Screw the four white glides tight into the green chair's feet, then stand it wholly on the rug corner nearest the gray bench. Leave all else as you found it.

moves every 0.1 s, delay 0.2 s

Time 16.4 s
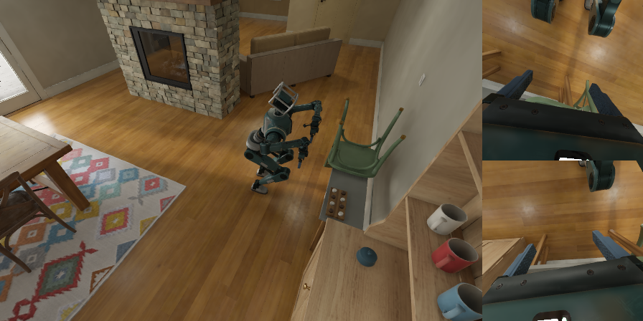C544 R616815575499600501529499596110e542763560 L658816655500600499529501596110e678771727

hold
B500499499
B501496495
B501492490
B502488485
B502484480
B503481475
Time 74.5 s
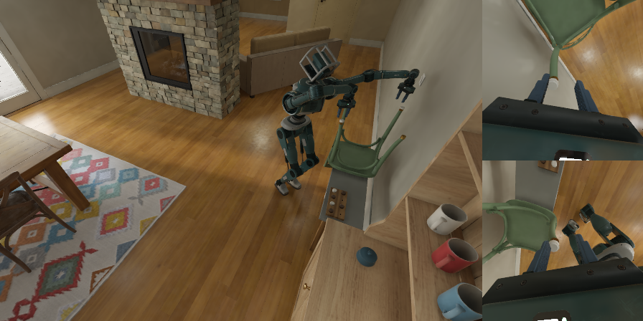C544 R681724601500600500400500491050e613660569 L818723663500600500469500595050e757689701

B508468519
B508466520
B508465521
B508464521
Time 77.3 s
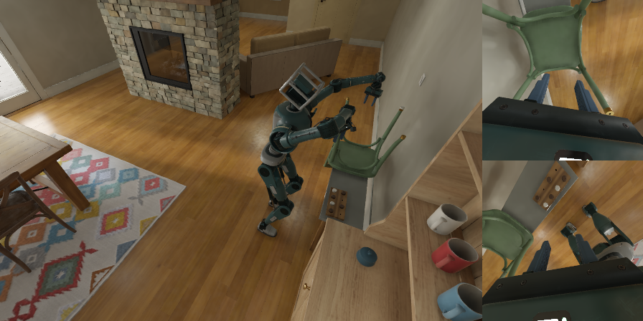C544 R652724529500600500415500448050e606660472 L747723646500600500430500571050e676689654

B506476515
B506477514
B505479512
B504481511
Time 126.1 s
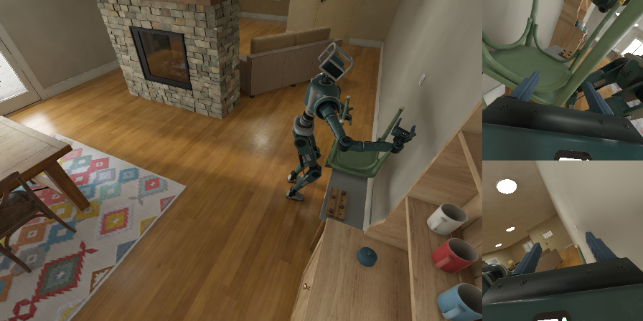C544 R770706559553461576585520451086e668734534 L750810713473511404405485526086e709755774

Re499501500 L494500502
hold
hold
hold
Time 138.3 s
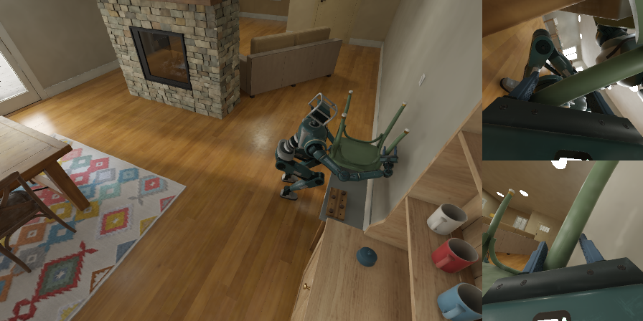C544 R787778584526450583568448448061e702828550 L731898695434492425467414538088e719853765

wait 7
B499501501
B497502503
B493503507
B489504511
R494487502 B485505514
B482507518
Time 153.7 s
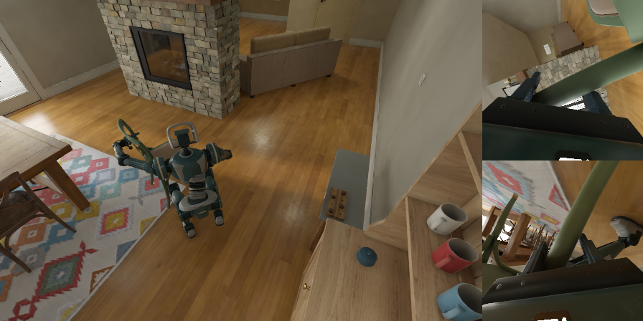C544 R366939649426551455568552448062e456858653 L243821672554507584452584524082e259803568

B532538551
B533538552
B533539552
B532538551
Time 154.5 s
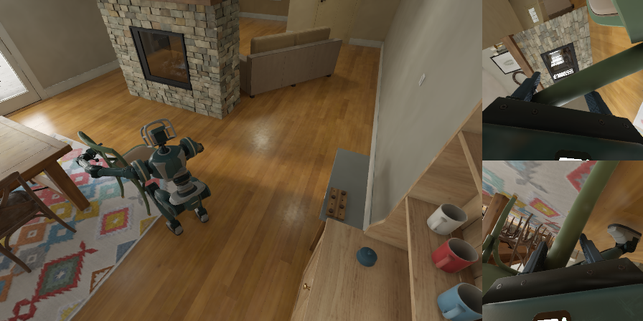C544 R296939643444551434581552472061e384858674 L171821626525507596447584508082e222803535

B520523531
B517518525
B513514520
B508509513
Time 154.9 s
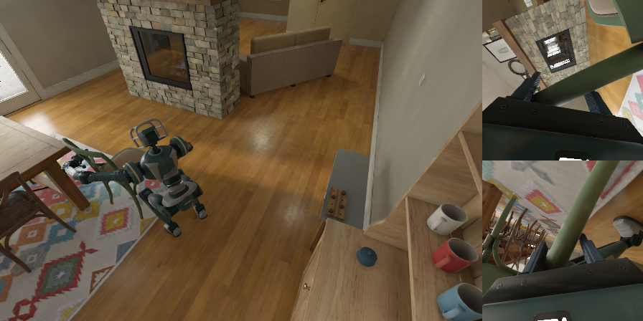C544 R278939638450551430583552478061e360858676 L155821610517507598446584503082e212803522

hold
hold
hold
hold
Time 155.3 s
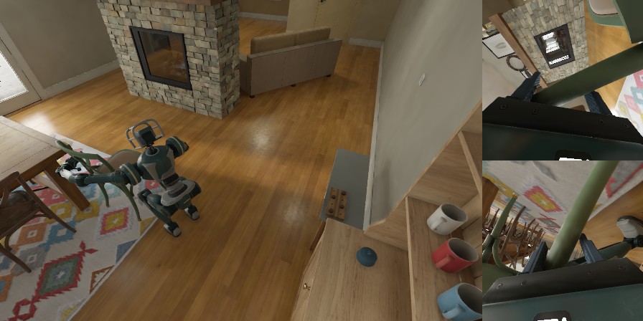C544 R274939636452551429583552480061e354858677 L152821606515507599446584502082e210803518

hold
R500495501501500501500 L502498500500500499500
R499501500502499504500 L504500501499501492500
R496507498505497510490 L505503502496502480490
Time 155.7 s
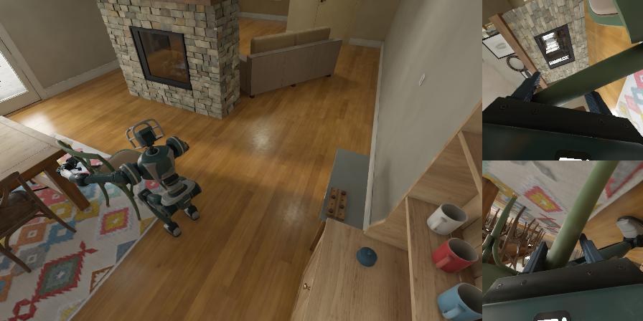C544 R274939636453551428585549479059e354858677 L152821606514506599443582503078e210803518

R494510495505497511490 L507503503496502478490
R495514498505498508490 L507509502496502481490
R496515498504498507490 L507511502497502482468
R495513497504498507490 L507508503
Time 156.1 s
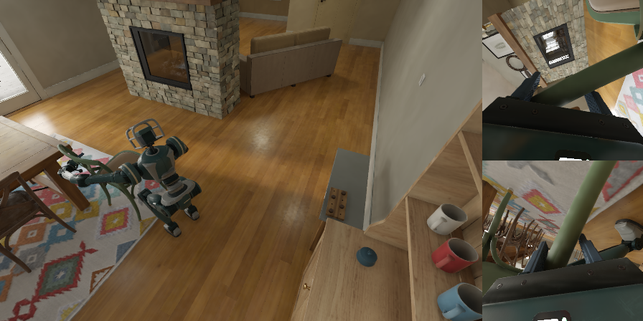C544 R274946636452551428583552480060e351862672 L151828606514507599447585501084e210807519

R496510498 L508506503
R498510496 L507509501
R498509496505498506500 L506510498500503486500
R499511495505499505500 L505513496501503488500
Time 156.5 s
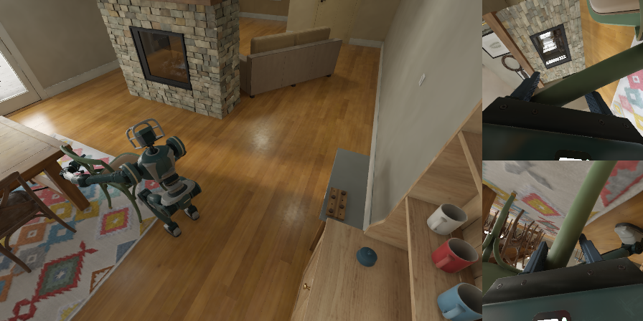C544 R274951637451549428583551479060e347866667 L152831608513510599447585499084e209807521

R500511494504499503500 L504515495502503492500
R501512492503500502500 L504517495502503495500
R501512492502500502500
L504515496499502491500
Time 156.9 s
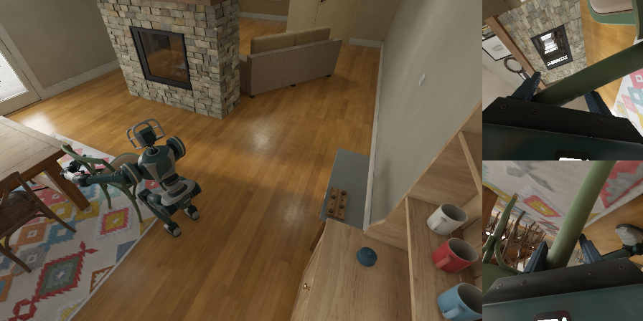C544 R273952638451550428584550478059e345866665 L152832608515508599442582502078e209809522

hold
hold
R501514491501502499528 L503515496499502497511
R501514491497505495500 L503515496500503505500
R501511492495507492500 L501505498503503514500
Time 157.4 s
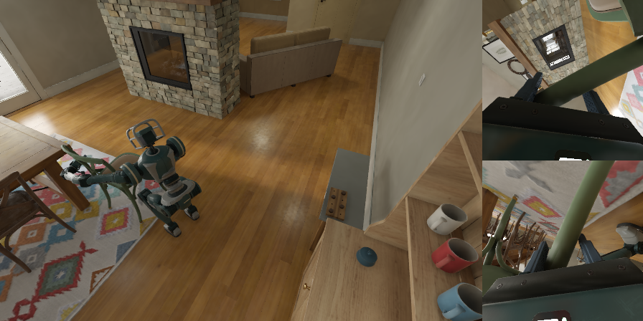C544 R273953638451550428585547475056e344867665 L153835607516508598440580503082e209810522

R502507494494508491500 L501500499503502518500
R505502498496505494500 L500500495502501512500
R510498505498502497500 L498499489501501505500
R515492515499502497500 L497499482501501503500
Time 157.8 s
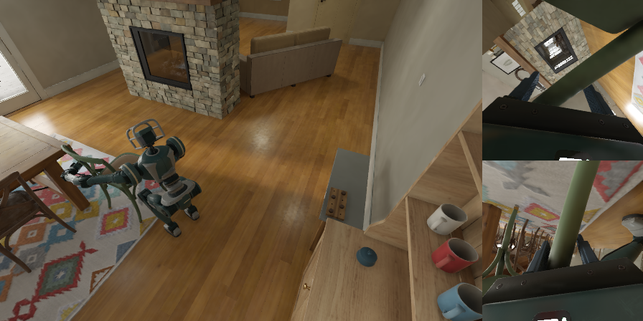C544 R272955636450550429586535464053e344868663 L153836606517507598425566508087e210812521

R518486521499502497500 L496499476501500504500
R521481528498502497500 L495498469501500505500
R523478531497502497500 L494497465501501506500
R523478531497502497500 L494497464501500506500
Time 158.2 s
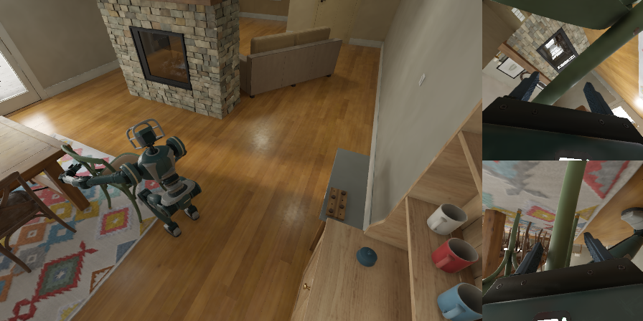C544 R278950643450550430586531460086e352863672 L152835598517507598421561509087e210812517

R521480528498502497500 L495497467501500506500
R516484522498501498500 L496498474
R512489516498501498500 L497499482500501503500
R506494509 L498500491
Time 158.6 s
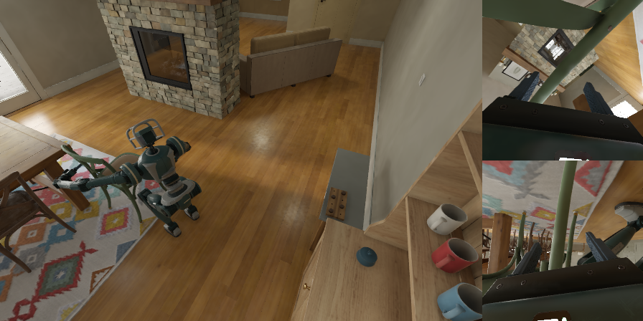C544 R288942656450551430586526457086e361856679 L149834583517507598417554510087e211812513

hold
L500500500
hold
hold
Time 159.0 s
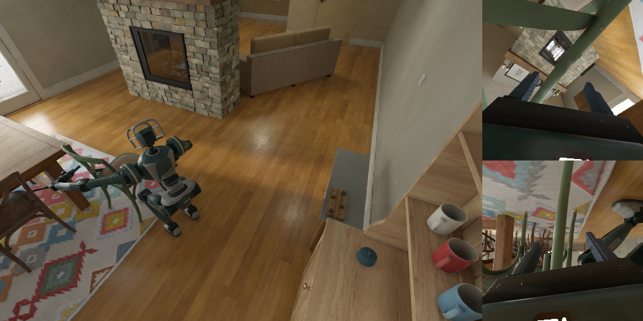C544 R290939659450550429586524456086e362854680 L148834579517507598416552511087e211813514

hold
hold
R501500500
hold
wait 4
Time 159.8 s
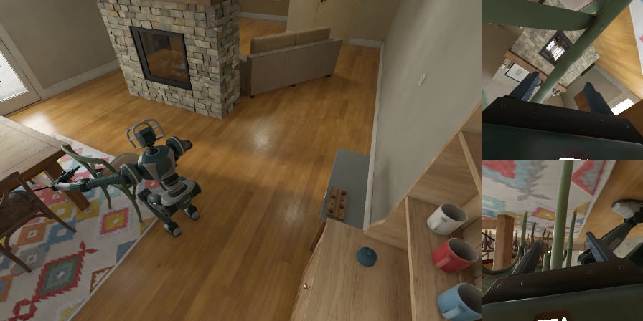C544 R290939659450550429586524456086e363854680 L148834579517507598416552511087e211813514

hold
hold
hold
hold
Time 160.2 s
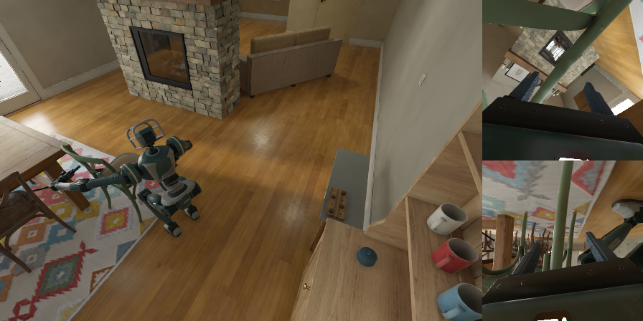C544 R290939659450550429586524456086e363854680 L148834579517507598416552511087e211813514

hold
hold
hold
hold
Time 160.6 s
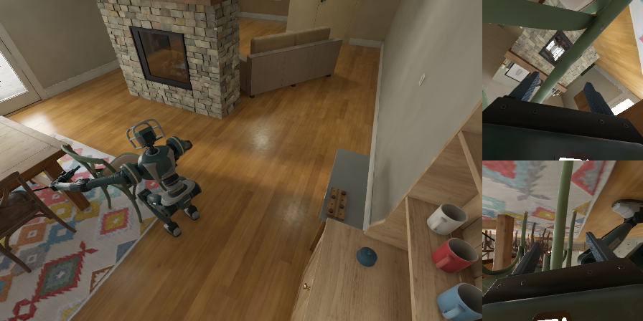C544 R290939659450550429586524456086e363854680 L148834579517507598416552511087e211813514

done
